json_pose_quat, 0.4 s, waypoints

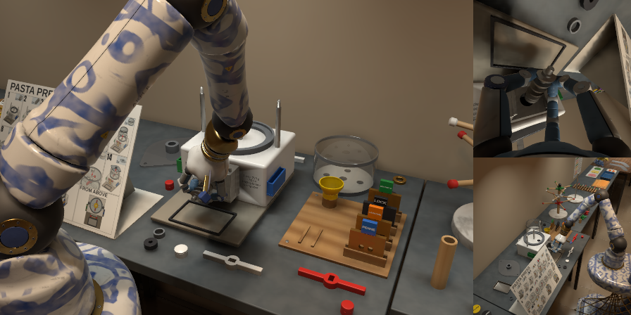R 497 -75 98, 31 44 -84, 21 83 51, 16, tips 0 -35 145, 5 4 146, -5 4 145. Base. Camera -327 -366 654, 85 20 -48, 22 -98 -2
{"arm": {"position": [0.497, -0.075, 0.098], "rotation": [0.127, 0.144, 0.949, 0.249], "gripper": 0.016, "thumb": [0.000, -0.035, 0.145], "index": [0.005, 0.004, 0.146], "middle": [-0.005, 0.004, 0.145]}, "base": [0.000, 0.000, 0.000]}

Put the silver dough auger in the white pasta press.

{"arm": {"position": [0.526, -0.085, 0.096], "rotation": [0.128, 0.140, 0.950, 0.249], "gripper": 0.029, "thumb": [0.000, -0.007, 0.134], "index": [-0.027, -0.016, 0.114], "middle": [0.025, -0.015, 0.115]}}
